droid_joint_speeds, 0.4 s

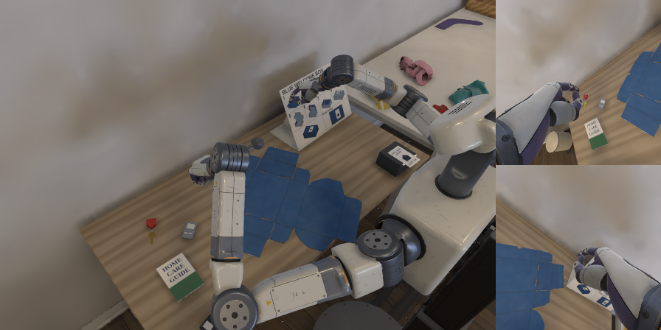R joints 81 33 -56 100 54 -99 52, 608 -142 381, 0 0 -100, 100 1 0, 0, tips 33 79 95, 28 109 121, 5 40 65, -10 37 59, -22 37 55. L joints 68 67 -33 113 72 -97 34, 512 355 410, 0 0 -100, -100 1 0, 0, tips 32 -78 95, 29 -110 121, 5 -40 64, -10 -38 59, -22 -37 54. Torso joints 730. Base. Camera -38 720 1169, 52 -47 -72, -66 -75 1

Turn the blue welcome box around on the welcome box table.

[-0.46, 0.38, 0.03, 0.36, -0.01, 0.49, -0.31, 1.00, -0.002, -0.001, -0.005, 0.000, 0.000, 0.000, 0.000, 0.000, 0.000, 0.000, 0.000, 0.000, 0.000, 0.000, 0.000, -0.60, 0.24, 0.01, 0.42, 0.11, 0.64, -0.19, 1.00, 0.000, 0.000, 0.000, 0.000, 0.000, 0.000, 0.000, 0.000, 0.000, 0.000, 0.000, 0.000, 0.000, 0.000, 0.000, 0.000, 0.000, 0.000, 0.000]
